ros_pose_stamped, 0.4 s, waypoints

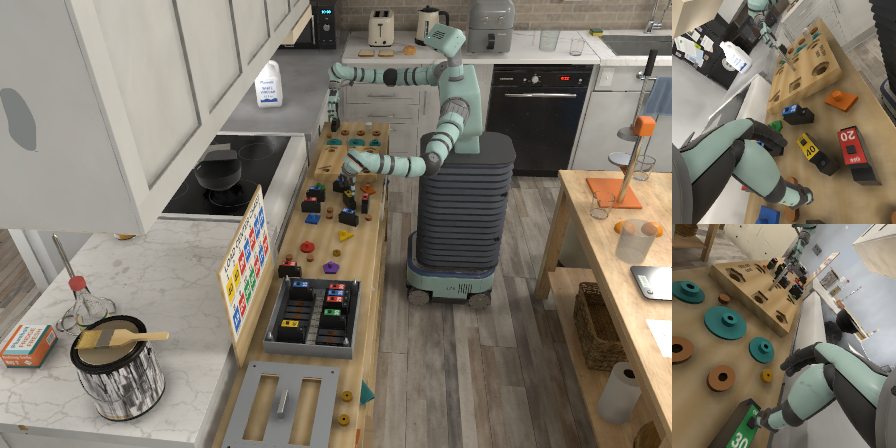R 625 -181 946, 0 0 -100, 20 98 0, 60, tips 13 3 104, 17 75 105, 4 76 105. L 475 531 948, 0 0 -100, -53 85 0, 60, tips 13 -3 104, 17 -75 105, 3 -75 105. Base. Camera 255 2223 2012, 13 -80 -58, -99 -13 -4
right_pose: {position: {x: 0.6250, y: -0.1810, z: 0.9460}, orientation: {x: 0.099, y: 0.995, z: 0.000, w: 0.001}}
right_gripper: {position: 0.0598}
right_thumb: {thumb_x: 0.0129, thumb_y: 0.0031, thumb_z: 0.1045}
right_index: {index_x: 0.0174, index_y: 0.0754, index_z: 0.1055}
right_middle: {middle_x: 0.0038, middle_y: 0.0756, middle_z: 0.1054}
left_pose: {position: {x: 0.4749, y: 0.5308, z: 0.9477}, orientation: {x: 0.277, y: -0.961, z: 0.000, w: 0.000}}
left_gripper: {position: 0.0600}
left_thumb: {thumb_x: 0.0129, thumb_y: -0.0025, thumb_z: 0.1042}
left_index: {index_x: 0.0172, index_y: -0.0750, index_z: 0.1050}
left_middle: {middle_x: 0.0030, middle_y: -0.0753, middle_z: 0.1048}
base: {forward: 0.0000, left: 0.0000, turn_left: 0.000}

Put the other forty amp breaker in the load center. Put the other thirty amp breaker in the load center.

right_pose: {position: {x: 0.6250, y: -0.1800, z: 0.9462}, orientation: {x: 0.100, y: 0.995, z: 0.001, w: 0.000}}
right_gripper: {position: 0.0599}
right_thumb: {thumb_x: 0.0130, thumb_y: 0.0031, thumb_z: 0.1045}
right_index: {index_x: 0.0173, index_y: 0.0756, index_z: 0.1054}
right_middle: {middle_x: 0.0029, middle_y: 0.0758, middle_z: 0.1054}
left_pose: {position: {x: 0.4755, y: 0.5328, z: 0.9462}, orientation: {x: 0.277, y: -0.961, z: 0.001, w: 0.001}}
left_gripper: {position: 0.0598}
left_thumb: {thumb_x: 0.0121, thumb_y: -0.0021, thumb_z: 0.1041}
left_index: {index_x: 0.0172, index_y: -0.0752, index_z: 0.1050}
left_middle: {middle_x: 0.0030, middle_y: -0.0755, middle_z: 0.1048}
base: {forward: 0.0010, left: -0.0259, turn_left: 0.000}
